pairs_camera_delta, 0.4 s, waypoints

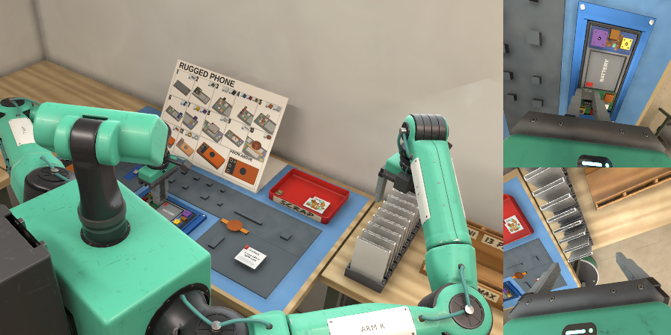R 340 95 1170, -5 80 60, 72 44 -54, 110. L -262 85 1485, -5 80 60, -56 47 -68, 21. Base. Camera 996, 5 -80 -60

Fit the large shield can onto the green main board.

R: position x=+0 y=+0 z=+0 | L: position x=+0 y=+1 z=+1 rotation rx=-0.1 ry=+0.0 rz=+0.0 grip=+15
